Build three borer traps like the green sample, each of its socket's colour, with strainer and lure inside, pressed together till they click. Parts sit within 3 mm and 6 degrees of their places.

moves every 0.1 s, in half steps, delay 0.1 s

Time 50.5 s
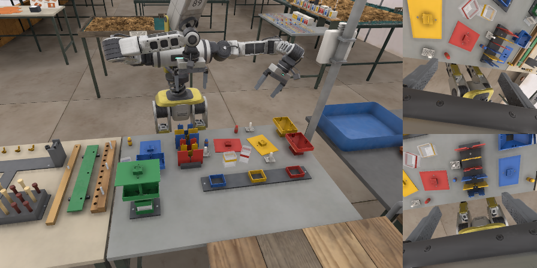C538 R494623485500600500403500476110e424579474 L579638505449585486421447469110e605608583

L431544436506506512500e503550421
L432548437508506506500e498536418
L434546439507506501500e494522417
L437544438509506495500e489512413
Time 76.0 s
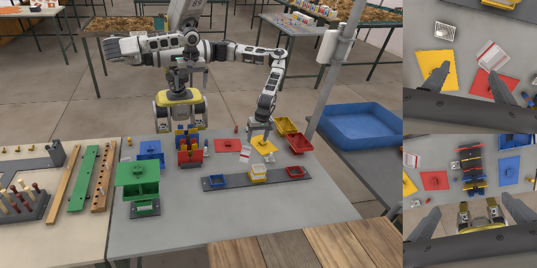C538 R494623485500600500403500476110e424579474 L576687478500600500401500484070e601607541

L507500609
L505500608
L505500608503502500500
L505500608
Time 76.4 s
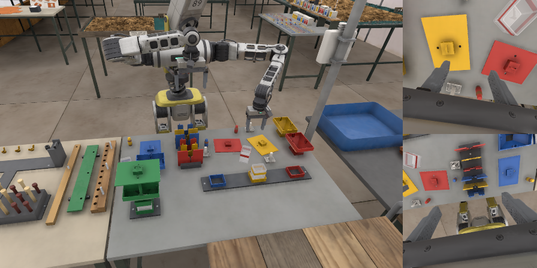C538 R494623485500600500403500476110e424579474 L577687502500600499401500486070e606609564

L506500603502502501500
L506500593
L504500574
L502500552501502498500
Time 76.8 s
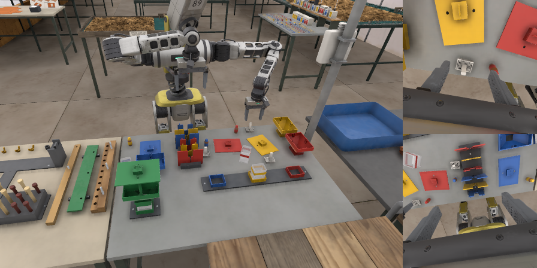C538 R494623485500600500403500476110e424579474 L578686524499600500401499488070e604612589

L499500527e487508533
hold
hold
hold
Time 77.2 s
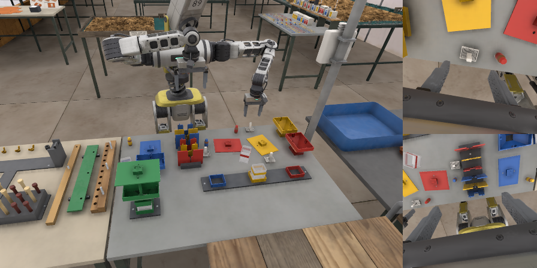C538 R494623485500600500403500476110e424579474 L578686531500600500401500489070e601613597

hold
L502500501
L502512501500500500460
L502530501499500502460
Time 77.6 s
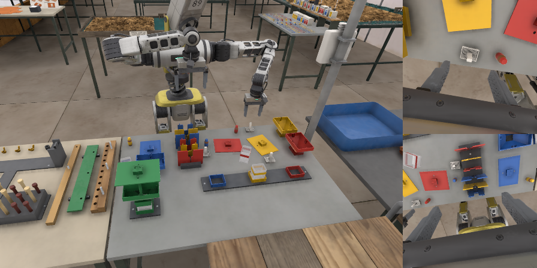C538 R494623485500600500403500476110e424579474 L579687531500600500401500488070e601613597

L502542501499500502463
L502546501
L500542500
L498538499
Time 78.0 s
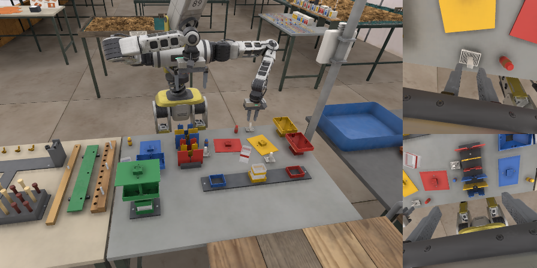C538 R494623485500600500403500476110e424579474 L579696532499600500401499489028e602613595

L498532499
L500526500
L500516500
L499506502
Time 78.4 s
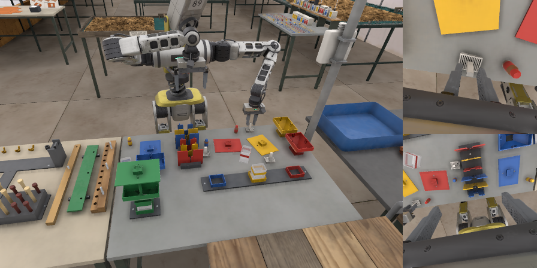C538 R494623485500600500403500476110e424579474 L579702531499600500401499488028e603612590

hold
hold
hold
L500500500500500500481
hold
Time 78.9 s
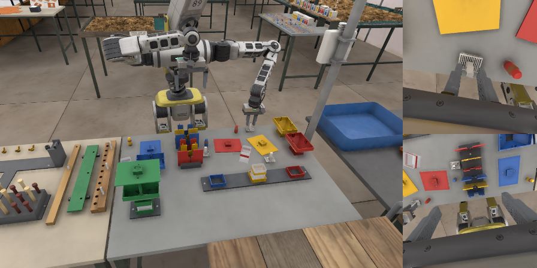C538 R494623485500600500403500476110e424579474 L579703532499600500401499488028e603612590

hold
hold
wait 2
L500476500
L501452498
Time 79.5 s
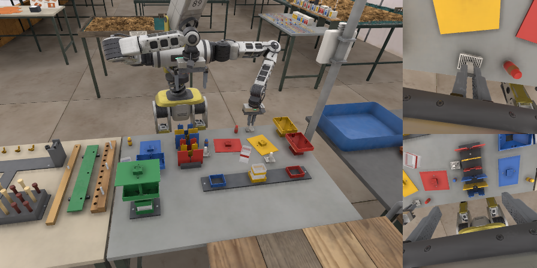C538 R494623485500600500403500476110e424579474 L579702532499600500401499488011e603612590

L501442488
L501442476
L500448452
L494456429
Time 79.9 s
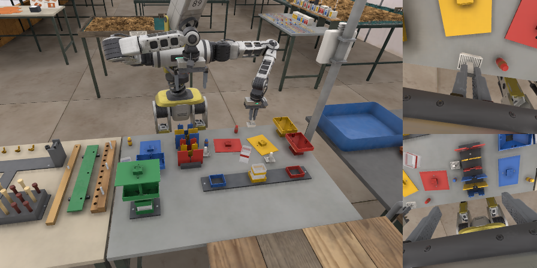C538 R494623485500600500403500476110e424579474 L579690528499600500401499488011e602612593

L493466408501498498500
L494474397
L493478391500498500500
L493480391
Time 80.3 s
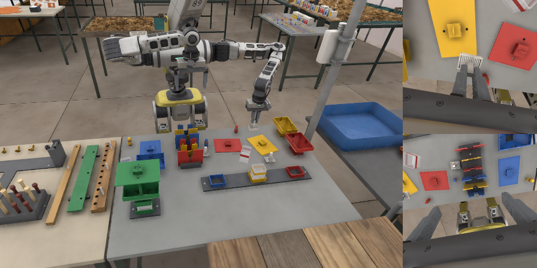C538 R494623485500600500403500476110e424579474 L577683507500600500401500487011e606610574

L493482391500498500500
L493484391500498500500e481486397
L495486390e475486405
L495486390497498500500e466490403
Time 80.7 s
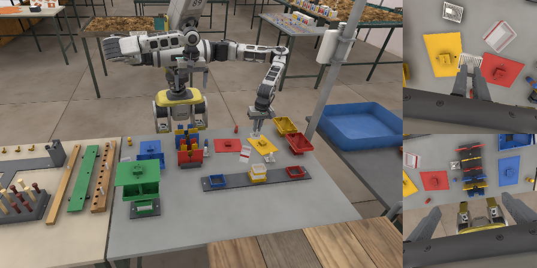C538 R494623485500600500403500476110e424579474 L576679484500600501401500486011e604608550

L493490391
L495492390498498499500
L495496390500498500500
L495498392500498500500
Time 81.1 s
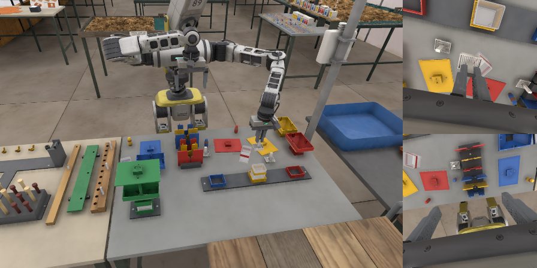C538 R494623485500600500403500476110e424579474 L574676459500600501401500485011e595607530

L496504404498498499500
L498512420498498499500
L499522449
L501530476
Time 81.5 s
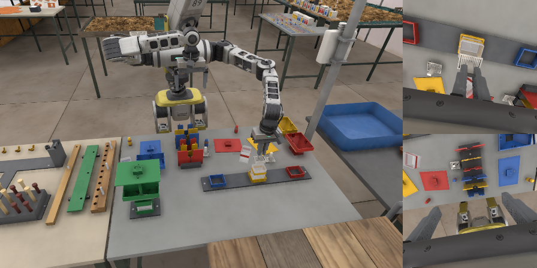C538 R494623485500600500403500476110e424579474 L573678440499600501401499483011e579611512

L505520491
L504508498
hold
hold
L503502500498498499500
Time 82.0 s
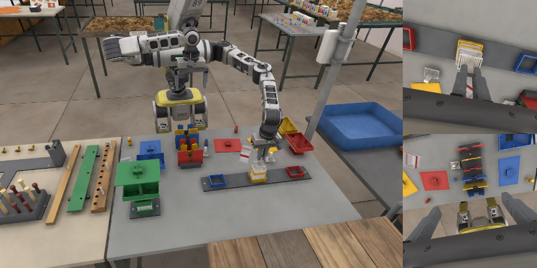C538 R494623485500600500403500476110e424579474 L573681438500600501401500483011e575614509

L504506501
L504512501
L502516501
L500524500e496506499
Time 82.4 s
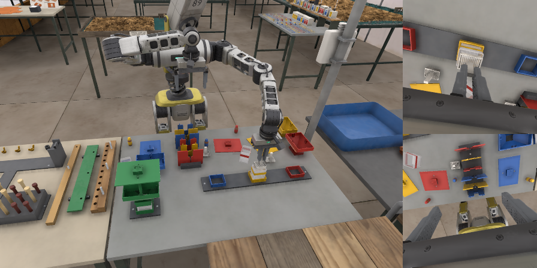C538 R494623485500600500403500476110e424579474 L574683438500600500402500482011e575614509

L500534500e492512497
L498542499e488518493
L500546500
L500546500
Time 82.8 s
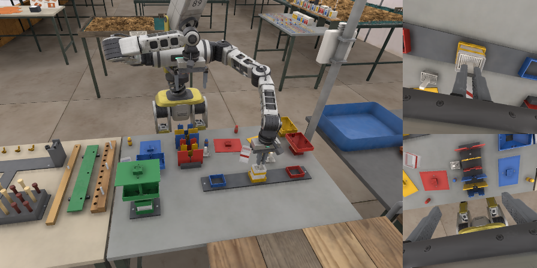C538 R494623485500600500403500476110e424579474 L573690438500600500402500482011e574617508

L500540500
L500530500
L500520500
L498510499
